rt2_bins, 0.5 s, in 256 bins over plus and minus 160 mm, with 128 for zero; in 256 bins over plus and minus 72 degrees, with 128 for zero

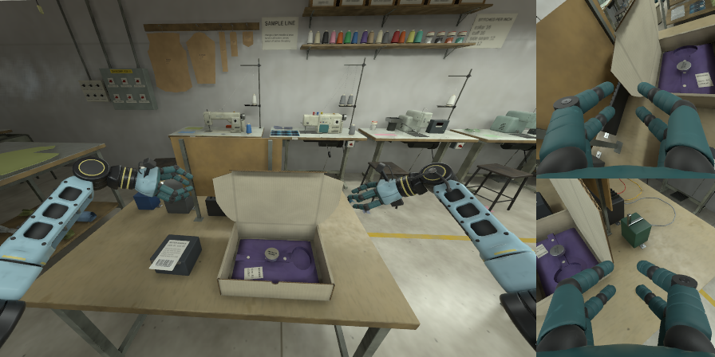R 679 -277 221, 45 65 -62, 82 -57 0, 27, tips 19 -22 131, 19 22 131, -19 22 131, -19 -22 131. L 627 292 287, 49 -76 -42, -84 -29 -46, 28, tips 19 22 131, 19 -22 131, -19 -22 131, -19 22 131. Base. Camera 145 5 581, 88 5 -48, 5 -100 0

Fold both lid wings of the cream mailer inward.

0 128 128 128 128 128 128 192 128 128 128 128 128 128 128 128 128 128 128 128 146 131 107 128 146 143 191 128 128 128 128 128 128 128 128 128 128 128 128 128 128 128
